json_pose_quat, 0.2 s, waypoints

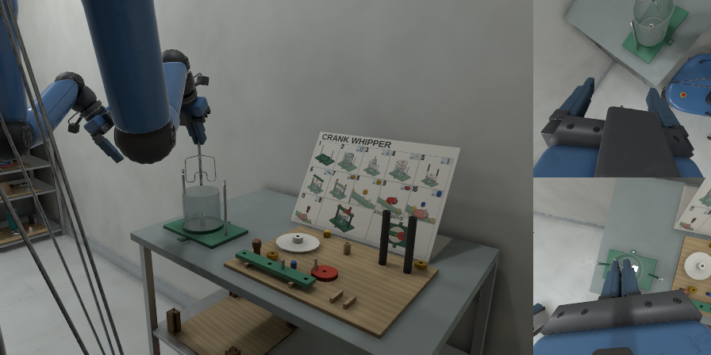R 492 115 273, 47 19 -86, 38 -93 1, 7. L 393 328 233, 50 -30 -81, -83 -44 -35, 94. Base. Camera -197 -711 453, 74 62 -27, 65 -76 0
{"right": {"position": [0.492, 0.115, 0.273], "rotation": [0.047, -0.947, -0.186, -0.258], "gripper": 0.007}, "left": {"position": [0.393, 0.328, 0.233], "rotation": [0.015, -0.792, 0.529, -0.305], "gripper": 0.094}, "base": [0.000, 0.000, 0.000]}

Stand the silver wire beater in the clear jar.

{"right": {"position": [0.492, 0.116, 0.224], "rotation": [0.051, -0.946, -0.191, -0.258], "gripper": 0.000}, "left": {"position": [0.393, 0.328, 0.234]}}
